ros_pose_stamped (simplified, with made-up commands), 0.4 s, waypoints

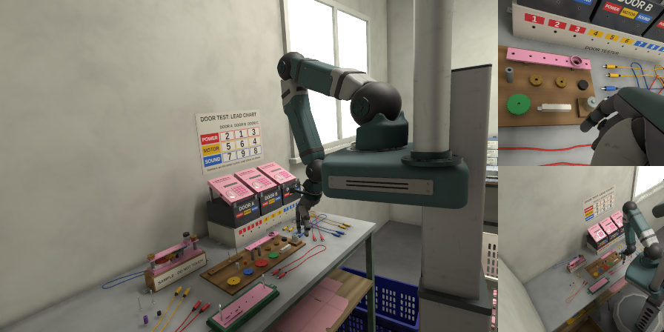R 323 -91 108, -8 34 -94, 65 -70 -30, 47, tips 15 4 123, 15 89 124, 6 43 74. Camera -76 733 527, 58 -79 -18, -81 -57 -10
pose: {position: {x: 0.3228, y: -0.0910, z: 0.1085}, orientation: {x: -0.922, y: -0.347, z: -0.023, w: 0.173}}
gripper: {position: 0.0468}
thumb: {thumb_x: 0.0150, thumb_y: 0.0044, thumb_z: 0.1231}
index: {index_x: 0.0152, index_y: 0.0890, index_z: 0.1239}
middle: {middle_x: 0.0061, middle_y: 0.0434, middle_z: 0.0743}

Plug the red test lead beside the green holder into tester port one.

pose: {position: {x: 0.3238, y: 0.0283, z: 0.0486}, orientation: {x: -0.840, y: -0.508, z: -0.162, w: 0.104}}
gripper: {position: 0.0465}
thumb: {thumb_x: 0.0151, thumb_y: 0.0040, thumb_z: 0.1228}
index: {index_x: 0.0152, index_y: 0.0889, index_z: 0.1245}
middle: {middle_x: 0.0061, middle_y: 0.0434, middle_z: 0.0744}
